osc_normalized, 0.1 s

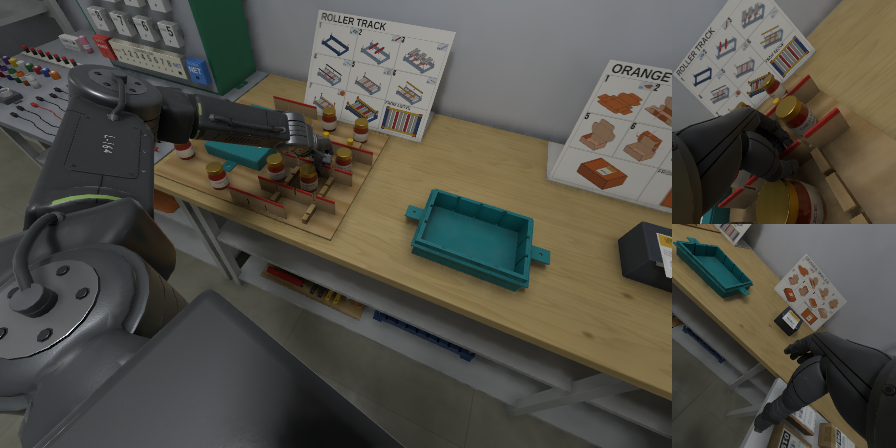R 356 -422 243, 0 0 -100, 97 25 0, 81, tips 13 -10 103, 18 89 104, 3 90 105, -11 90 102, -24 88 86. L 582 430 53, 7 1 -100, -98 -20 -7, 15, tips 12 -24 104, 20 -52 105, 5 -52 105, -8 -34 56, -18 -33 50. Base. Head 36 52. Camera 113 44 585, 49 36 -79, 59 -81 0

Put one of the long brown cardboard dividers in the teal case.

[0.000, 0.000, 0.000, 0.000, 0.000, 0.000, -1.00, 0.000, 0.000, 0.000, 0.000, 0.000, 0.000, 0.000, 0.000, 0.000, 0.000, 0.000, 0.000, 0.000, 0.000, 0.000, 0.000, 0.000, 0.000, 0.000, 0.000, 0.000, 0.82, 0.000, -0.007, 0.000, 0.000, 0.009, 0.000, 0.000, 0.009, 0.000, 0.000, 0.000, 0.000, 0.000, 0.000, 0.000, 0.000, 0.000, 0.000, 0.000, 0.000]
